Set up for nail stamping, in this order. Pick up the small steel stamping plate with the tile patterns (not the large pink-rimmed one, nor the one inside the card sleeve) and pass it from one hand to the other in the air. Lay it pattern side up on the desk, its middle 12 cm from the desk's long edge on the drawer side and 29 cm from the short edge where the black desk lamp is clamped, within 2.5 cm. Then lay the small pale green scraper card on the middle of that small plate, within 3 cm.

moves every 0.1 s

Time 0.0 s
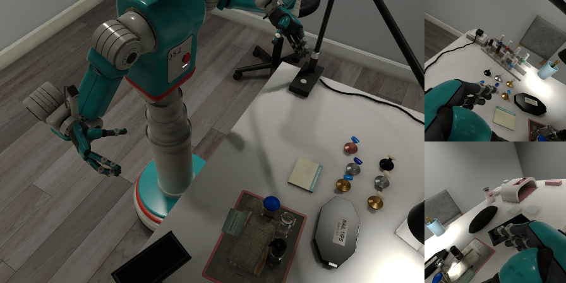C552 R457626342596528502498512401063t510492581i514569582m503570583r492570580l481569568e418660387 L540615402489532406407462497063t510508581i514431582m503430583r492430580l481431568e548629469

R499499501 L499499501
R499496501 L499496501
R499490502e495489502 L499490501e497500493
R499482502e493480504 L499481502e495497489
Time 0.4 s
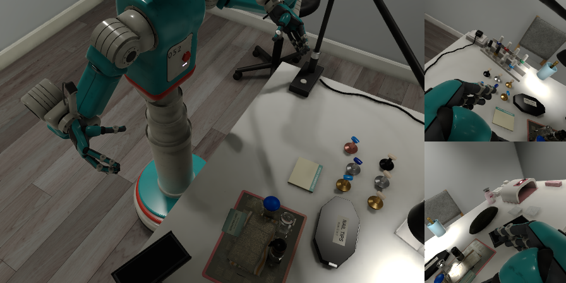C552 R456623342596528502498513401063t510492581i514569582m503570583r492570580l481569568e417658386 L540612402489532406407462498063t510508581i514431582m503430583r492430580l481431568e548629467

R499475501e492474502 L499475502e494491488
R500473501e493473499 L499474501e495487488
R500475501e495475500 L500476501e495487490
R500478501e496477502 L500478501e494488492
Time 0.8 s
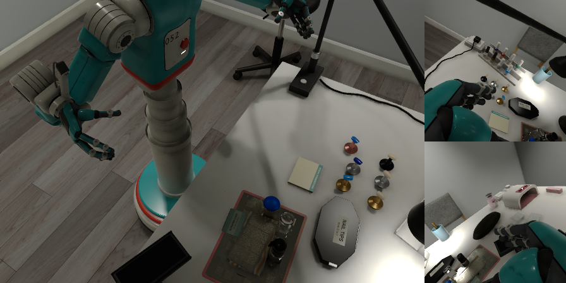C552 R456612342596528502498513401063t510492581i514569582m503570583r492570580l481569568e414647387 L540601402489533406407462497063t510508581i514431582m503430583r492430580l481431568e545624462

R500481501e497478504 L500481501e493491493
R500487501e498483506 L500487501e491497494
Re499492504 L500495501e493503494
Le497504496
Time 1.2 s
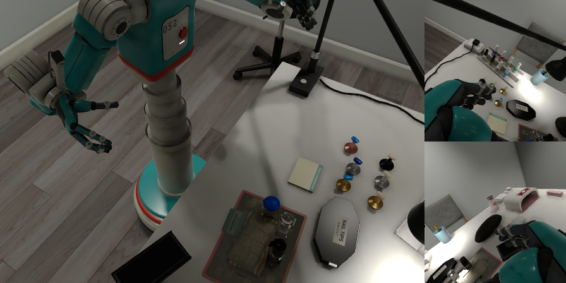C552 R457608342596528502498513401063t510492581i514569582m503570583r492570580l481569568e413640389 L540597402489532406407462498063t510508581i514431582m503430583r492430580l481431568e542622460

hold
hold
hold
R503505499498498503500 L499503498501503497500
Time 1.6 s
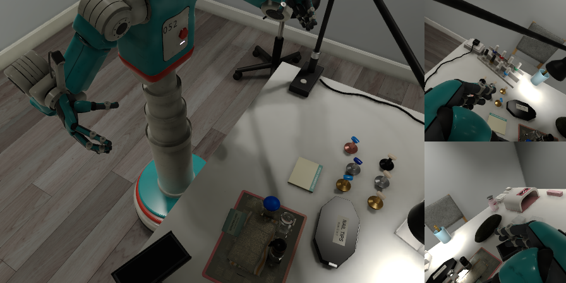C552 R457608342596528502499512401063t510492581i514569582m503570583r492570580l481569568e413640389 L540597402489533406407463498063t510508581i514431582m503430583r492430580l481431568e542622459

R508511496495497508500 L499508494503506494500e501501508
R517520495492494514500 L496515491506510491500e502500513
R526527495490492519500 L491520490509514487500e500502511
R532532497488490522500 L487524489510517484500e498506508
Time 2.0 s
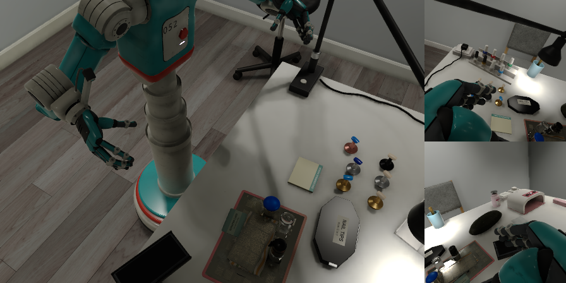C552 R465618340587549506507501400063t510492581i514569582m503570583r492570580l481569568e413640388 L537605398480545413403477511063t510508581i514431582m503430583r492430580l481431568e542623463

R535535499487490524500 L485526489511519482500
R537536503486490525500 L483527491511519482500
R538536507486489525500 L482527492511519483500
R536536512487489524500 L482527492511519483500e495508497
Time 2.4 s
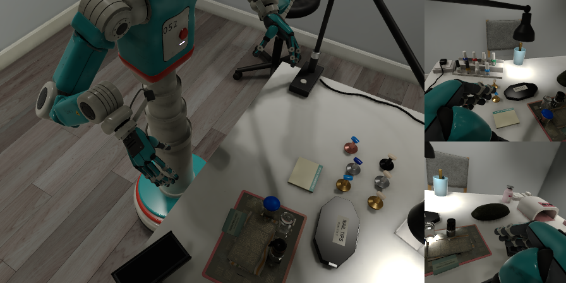C552 R481635341562578505525487404063t510492581i514569582m503570583r492570580l481569568e415638383 L530617393472564429407498536063t510508581i514431582m503430583r492430580l481431568e541625464

R534537515487489524500 L483527491511519482500
R534537513487489524500 L483527489511519482500
R535537508487490525500 L484527488511519482500
R534536505487490524500 L486526489511518483500
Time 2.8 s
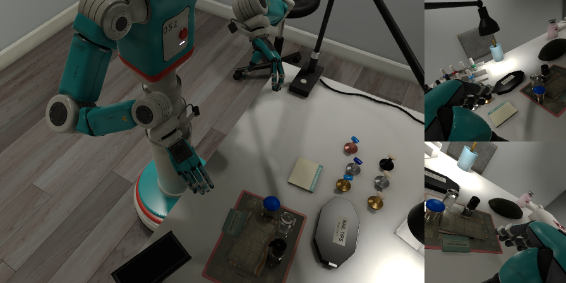C552 R495651344531595495545481413063t510492581i514569582m503570583r492570580l481569568e423638375 L523630389474582449422513561063t510508581i514431582m503430583r492430580l481431568e539628461

R532533505488490521500 L487523490509516485500
R524525505491492516500 L489517493507512489500
R515516504494495511500 L492511497505508493500
R507508503 L496505499502504496500
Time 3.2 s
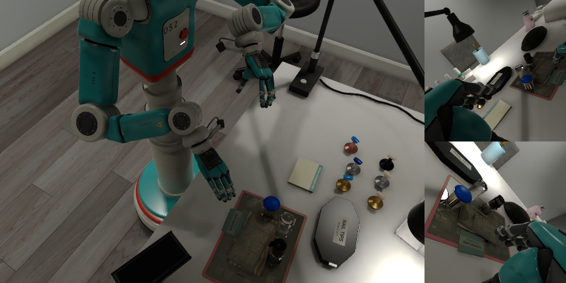C552 R503661345511598486557482420063t510492581i514569582m503570583r492570580l481569568e436641373 L520637386480590461435517574063t510508581i514431582m503430583r492430580l481431568e539628458

R502502502499499502500
hold
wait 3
L499499502
R498499502 L499498502
